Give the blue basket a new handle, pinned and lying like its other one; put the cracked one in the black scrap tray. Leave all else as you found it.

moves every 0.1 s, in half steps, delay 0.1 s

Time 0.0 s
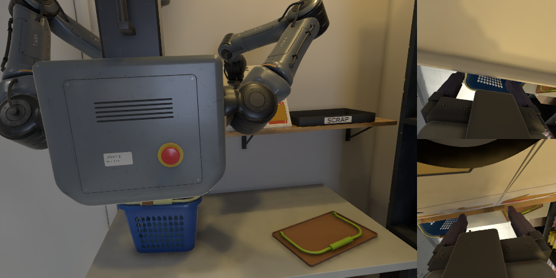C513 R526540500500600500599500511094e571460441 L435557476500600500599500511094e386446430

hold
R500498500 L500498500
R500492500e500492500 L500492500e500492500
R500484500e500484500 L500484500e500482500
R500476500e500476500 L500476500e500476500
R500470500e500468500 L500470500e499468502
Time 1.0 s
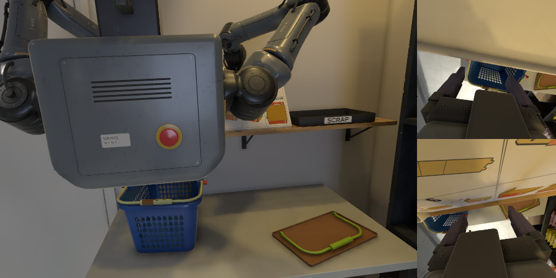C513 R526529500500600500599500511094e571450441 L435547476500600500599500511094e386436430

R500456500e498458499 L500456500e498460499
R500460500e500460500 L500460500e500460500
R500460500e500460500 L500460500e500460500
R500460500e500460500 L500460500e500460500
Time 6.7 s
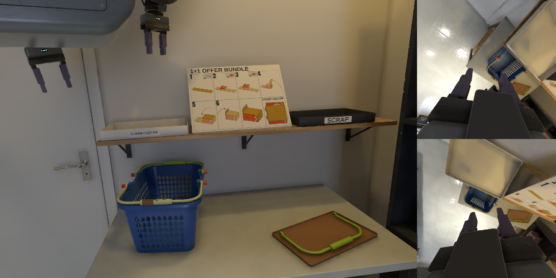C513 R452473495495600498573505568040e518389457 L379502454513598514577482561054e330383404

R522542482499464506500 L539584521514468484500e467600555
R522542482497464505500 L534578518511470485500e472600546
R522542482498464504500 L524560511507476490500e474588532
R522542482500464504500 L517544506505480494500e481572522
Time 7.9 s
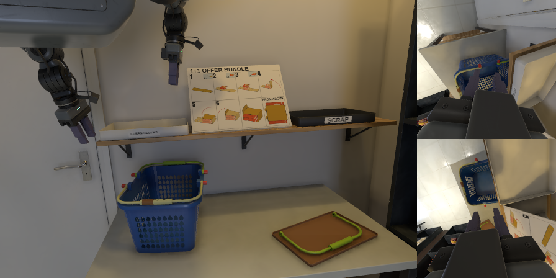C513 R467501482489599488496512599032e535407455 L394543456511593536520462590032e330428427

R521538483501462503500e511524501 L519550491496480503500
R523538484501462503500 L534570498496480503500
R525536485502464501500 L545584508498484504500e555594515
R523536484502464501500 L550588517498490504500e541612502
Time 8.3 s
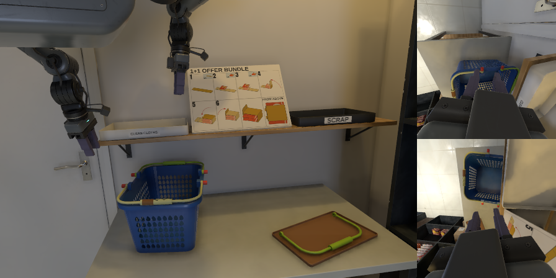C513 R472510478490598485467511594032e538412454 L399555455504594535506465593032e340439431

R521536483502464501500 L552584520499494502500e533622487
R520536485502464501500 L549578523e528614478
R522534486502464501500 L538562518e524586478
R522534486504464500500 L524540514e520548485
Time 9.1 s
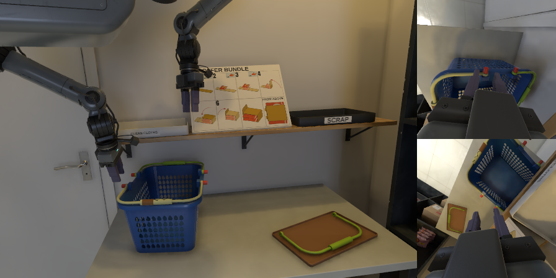C513 R482525472498599486424508564032e540417455 L414579461501594534502466594032e351471428

R521532488504464497500
R521532488505464498500
R521530488504464500500
R521530488504464500500
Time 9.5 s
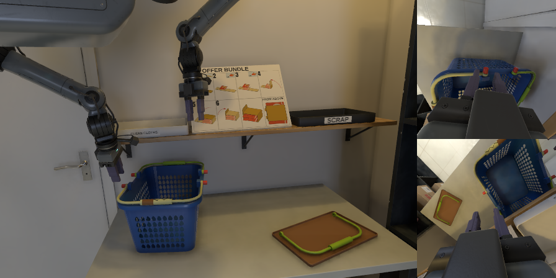C513 R487533469503599489407507537032e539419456 L413579461501594534502466594032e351471428

R520528490505462498500
R519528489505462498500
R519528489505464498500
R520528490505464498500
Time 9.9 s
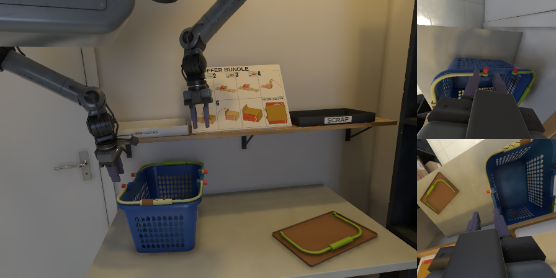C513 R491540467506600494401507509032e541422455 L413579461501594534502466594032e351471428

R519528491505464498500
R518526491506464496500
R518524491506464496500
R519524489504464495500
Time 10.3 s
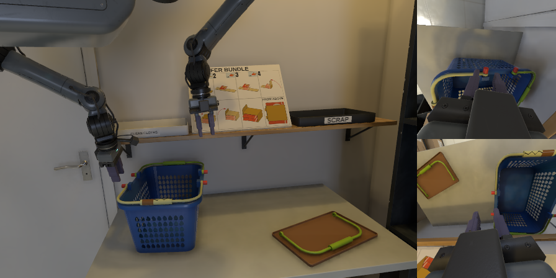C513 R496546465509600500402509481032e542425455 L413579461501594534502466594032e351471428

R518524491504466495500
R517524492506464496500
R517524492506464496500
R517522492506464496500
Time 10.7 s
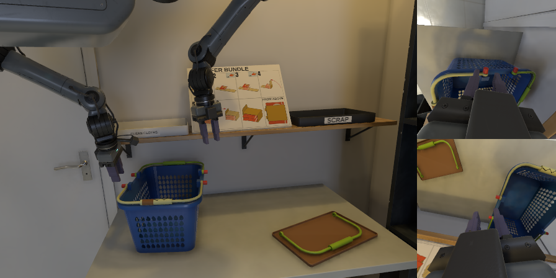C513 R500552462511599507412513455032e543427454 L413579461501594534502466594032e351471428

R517522492506464496500
R517520492506464496500
R515520492506464496500
R514520493506464496500
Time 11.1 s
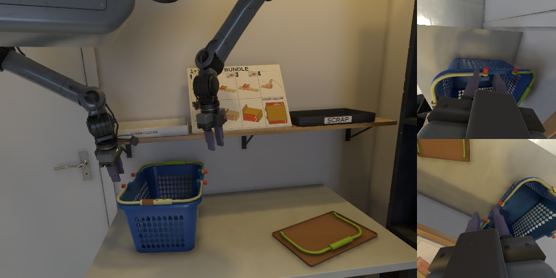C513 R504557461511598515428518433032e544428453 L413579461501594534502466594032e351471428

R514522493506464496500
R512522493507464494500
R510522494507464494500
R507524494506464496500
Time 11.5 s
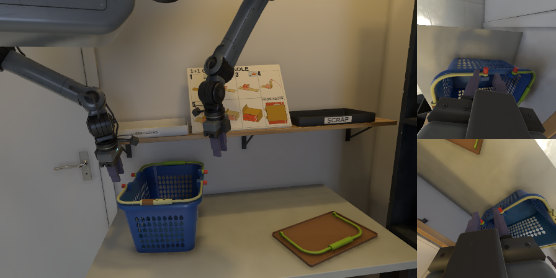C513 R507561459510597522450524417032e545430452 L414579461501594534502466594032e351471428

R503526495506464496500
R495528496506464496500
R486534496506464496500
R478538501506466496500
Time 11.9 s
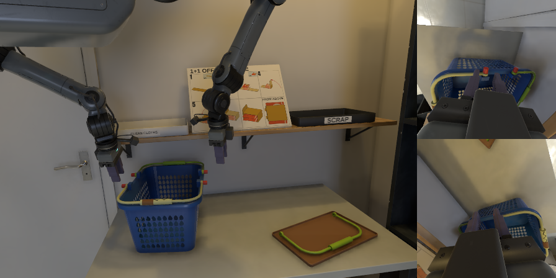C513 R507567458506596529475530408032e548435449 L413579461501594534502466594032e351471428

R460540505506472496500
R447542508504478497500
R450534507503488499500
R461520508
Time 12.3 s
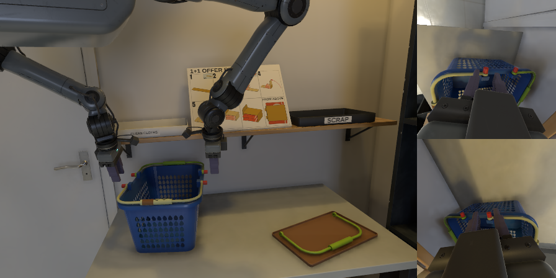C513 R499576459501594533497534406032e555454432 L414579461501594534502466594032e351471428

R480510504500498500500
hold
hold
R500500500
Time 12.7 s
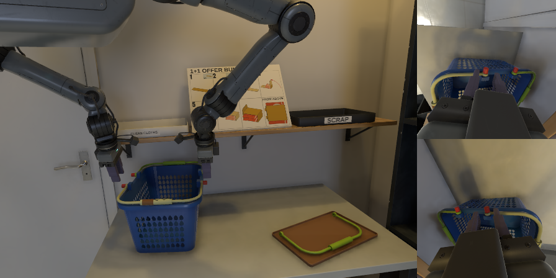C513 R494579460501594534499534406032e555462426 L413579461501594534502466594032e351471428

hold
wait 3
R500512504 L500512504e499518493
R499526511 L499528511500498500500e501536485
R500540513 L500542513e509536485
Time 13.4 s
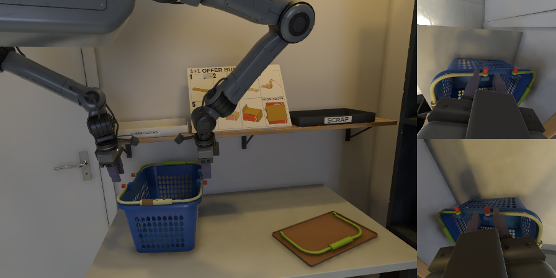C513 R494580460501594534499534406032e555464426 L414580462501594534502466594032e351473427

R500546518e488542488 L500546518e512534484
R499540515e487532500 L499538515e509532485
R499526511e491520505 L500526509e504524486
R500514504499500502500 L502512505
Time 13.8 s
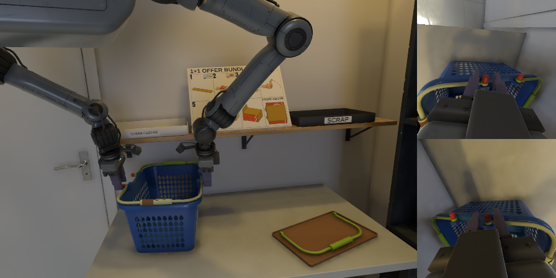C513 R494589463501594534499534406032e552472423 L413589464500594534501466594032e353481423

L500504500
hold
R500498500500500500468 L500500500500500500468
hold
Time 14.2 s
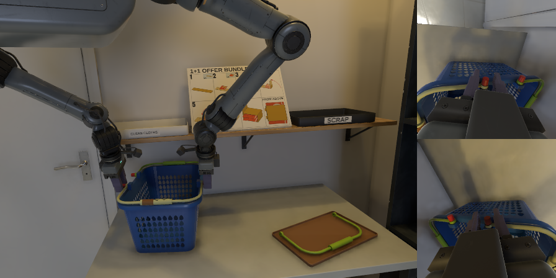C513 R494591464500594534499534406032e551473423 L413591465500594534501466594032e353482423

R500500500
hold
hold
hold
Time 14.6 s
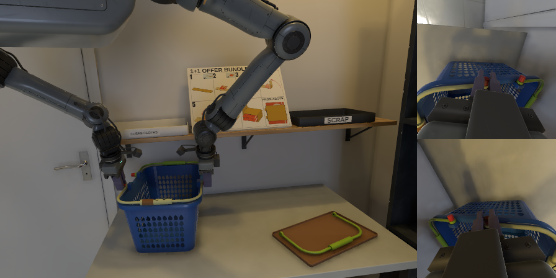C513 R494591464500594534499534406014e552473423 L414591465500594534501466594014e353482423

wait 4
R502500501
hold
hold
L496500500
L489500499
L482500500
L477500502
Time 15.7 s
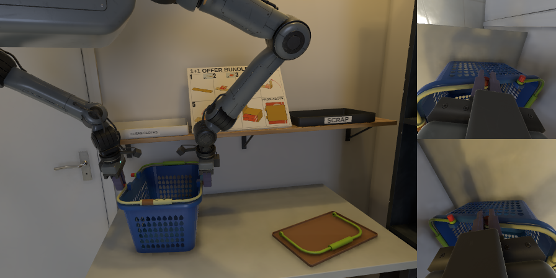C513 R493591464499594534499534406014e552473423 L413591465501594534501466594013e353482423

L474500503
L472500502
L477500502
L488500501
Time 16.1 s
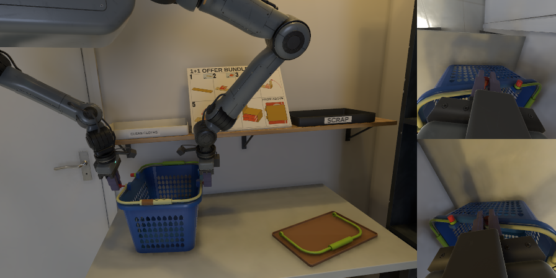C513 R494591465500594534499534406014e552473423 L408591465500594534501466594013e349481422

hold
L498500499
hold
hold
hold
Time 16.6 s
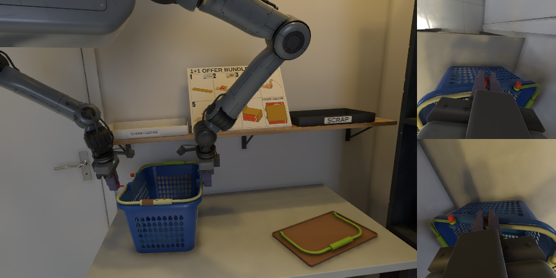C513 R494591465500594534499534406014e552473423 L407591465500594534501466594013e348481422

L501488494
L500474487
L503466484
L512466484
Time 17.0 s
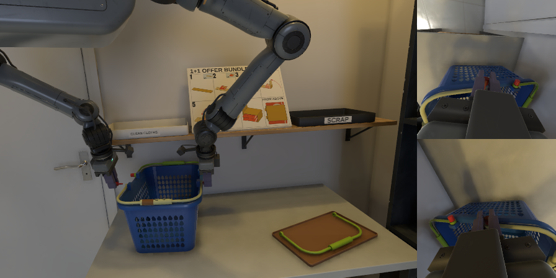C513 R494591465500594534499534406014e552473423 L407587463500594534501466594013e346479423

L527476489
L548490492
L571496496
L582500499
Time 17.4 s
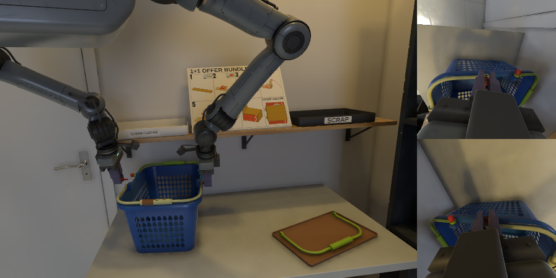C513 R494591465500594534499534406014e552473423 L415583461501594534501466594013e349478424

L572504501
L552510502e545526488
L529522509e525534479
L509536513e515534478
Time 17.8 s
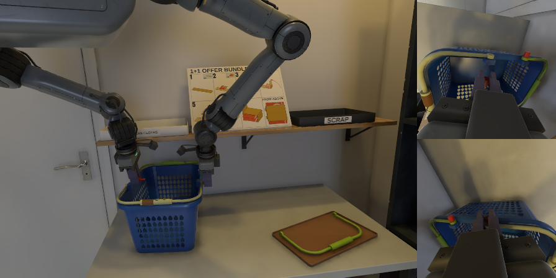C513 R494591465500594534499534406014e552473423 L429585462500594534501466594013e363483423

L498536514e505528480
L490528511e499518488
R504500500 L486516507
R512500499 L486506502
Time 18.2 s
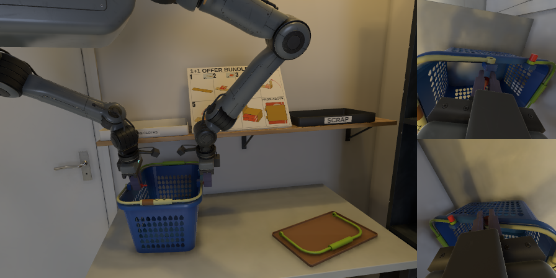C513 R494591464500594534498534406014e552473423 L429592465500594534501466594013e365489419

R518500500 L491500500
R520500500
R524500500
R522498501
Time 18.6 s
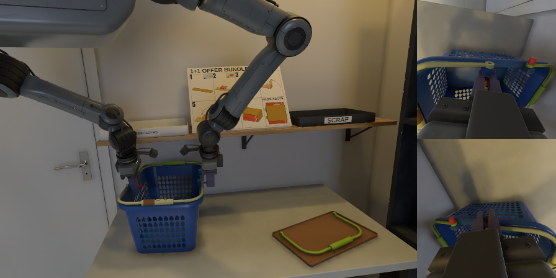C513 R497591464500594534499534406014e552471424 L427592465501594534501466594013e364489419

R515500501
R513500500
hold
hold
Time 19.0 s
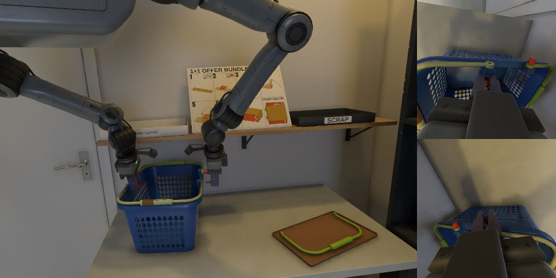C513 R501591465500594534499534406014e553468425 L427592465500594534501466594013e363489419

hold
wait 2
R514508489498500499500 L508496497
R532518475494500499500 L516488494
R551532458487500500500 L514472489
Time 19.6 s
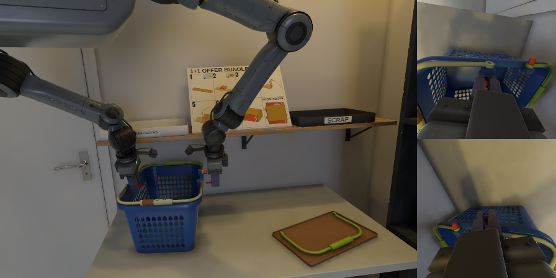C513 R502592464500594533499533406014e553468425 L427592465500594534501466594013e364489419

R564548448482500500500 L504458486
R564568448480498500500 L489464486
R556582451478498501500 L474476490
R537594464479500501500 L445488494
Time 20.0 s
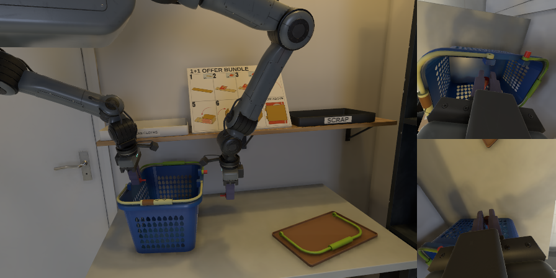C513 R515603453500598522499522402014e553469423 L429584462501594535501465594013e361487420

R521602479482500500500e458582496 L423496499
R506608487482500500500e442586519 L411500500
R501602498485500499500e431584529 L420496502
R499582497487500499500e437568526 L442484497
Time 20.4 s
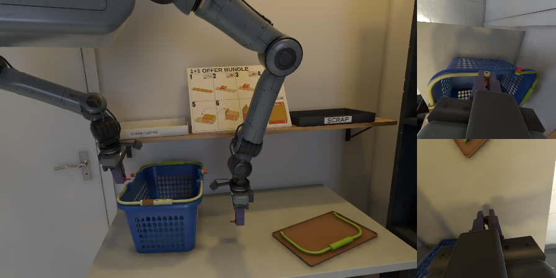C513 R521626448499600507499507400014e544486422 L413583461500594535501465594013e346484420

R501558498492500498500e449548520 L467468491
R504538500e463532513 L486450482
R502524501498500499513e476520509 L493438477e476486500
R500512500 L488450474
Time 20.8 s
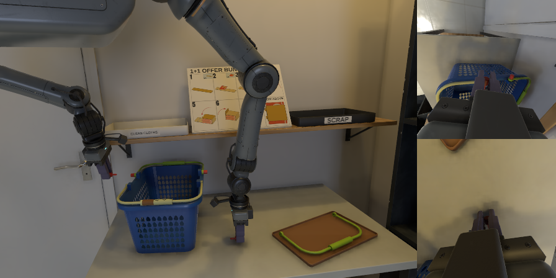C513 R521640447500600500499500400014e532498427 L404575459501594535501465594013e336479419

L480470477
L475490482
L476504486
L484506492
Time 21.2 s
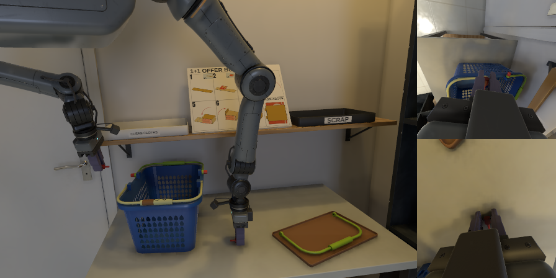C513 R521642448500600500499500400027e531500427 L400568454500594534501466594013e330477418

hold
hold
hold
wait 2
R500484500
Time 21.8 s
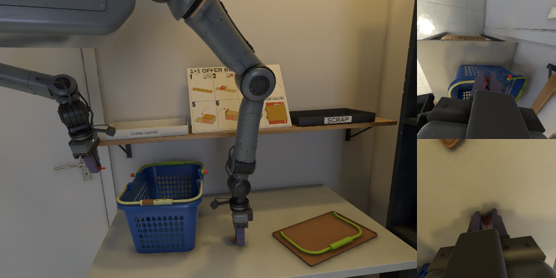C513 R521642447500600500499500400027e531500427 L398569453500594534501466594013e328477417

R500464500e529462518
R503436504503500499500e546434533
R501412503504500500500e558414527
R501400498506500501500
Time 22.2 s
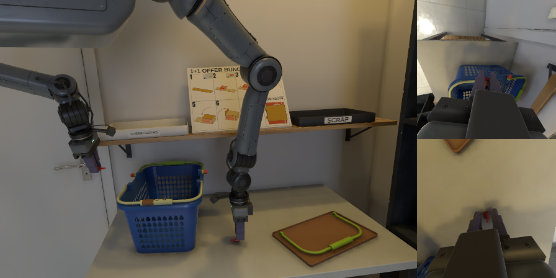C513 R521633448500600501500501400027e537491431 L398569453500594534501466594013e328477417

R498398499506500501500
R497396501504500500500
R496396503506500501500
R487398499506500501500 L500500500
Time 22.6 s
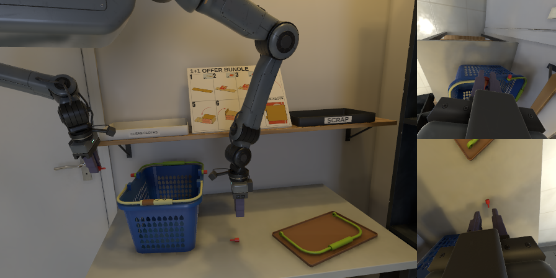C513 R521610448501600505499505400027e549470435 L398569453500594534501466594013e328477417

R473402496506500501510
R455414492506500501500
R437426488506500501500
R420442482506500501500
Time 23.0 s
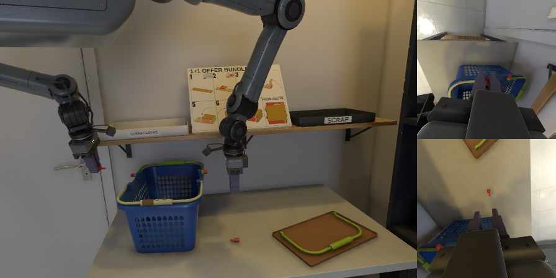C513 R515589446501599510499510401027e552452438 L398569453500594534501466594013e328477417

R409458482506500501500
R402476478504500500500
R398488476504500500500
R397494476504500500500
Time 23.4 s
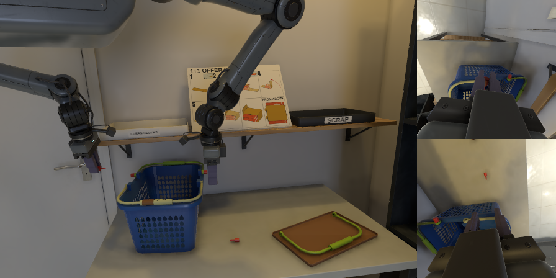C513 R496579442501599514499514401037e552454438 L398569453500594534501466594013e328477417

R399498475504500500500
R398498476
R398498476504500500500
R400500477
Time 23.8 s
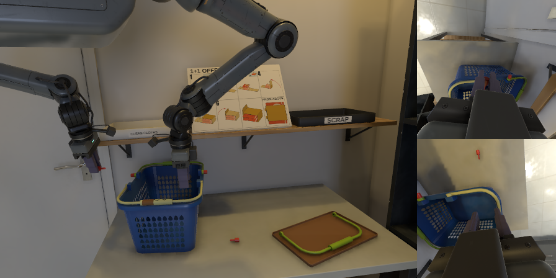C513 R473578436500598517499517402037e546474436 L398569452500594534501466594013e328477417

R408500474503500499500
R431500483
R457500488502500501500
R480500495
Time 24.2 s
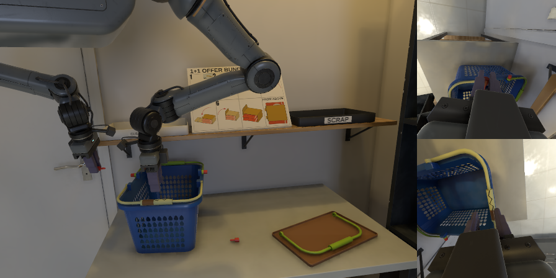C513 R453577431500598520499520402037e534496428 L398569452500594534501466594013e328477417

R496500500
hold
hold
hold
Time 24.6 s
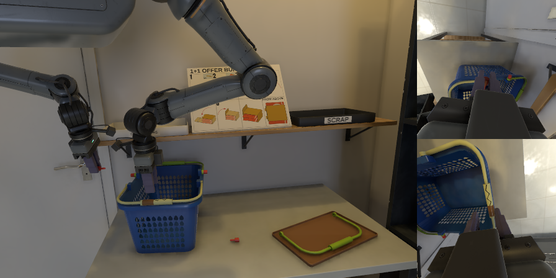C513 R451577430500598521499521402037e532498427 L398569453500594534501466594013e328477417

hold
R498514499
R498532499
R502546501e486482558
R503554499
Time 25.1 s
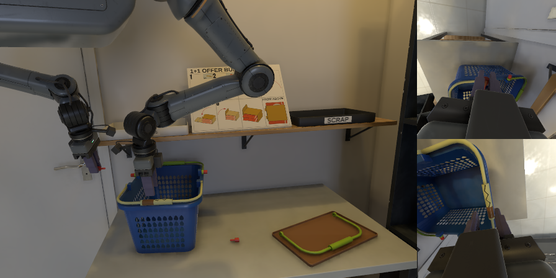C513 R451581430500598521499521402037e531497434 L398569453500594534501466594013e328477417

R501544498
R500530500
hold
R500504500
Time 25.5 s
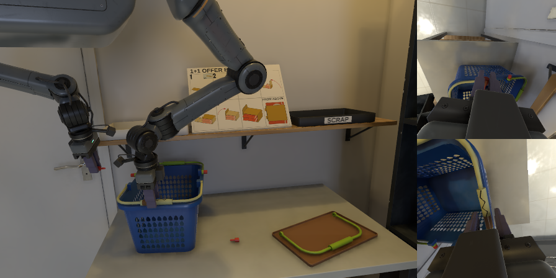C513 R451591430500598521499521402037e527495441 L398569453500594534501466594013e328477417

hold
R500500500500500500464
hold
hold
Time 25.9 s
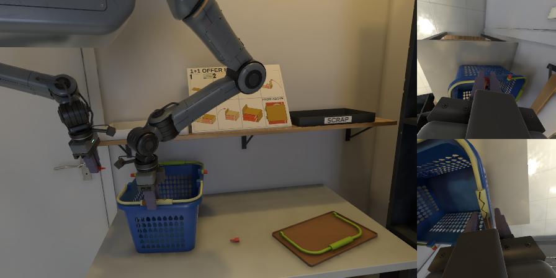C513 R451591430500598521499521402037e527495441 L398569453500594534501466594013e328477417

hold
hold
hold
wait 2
R500484500
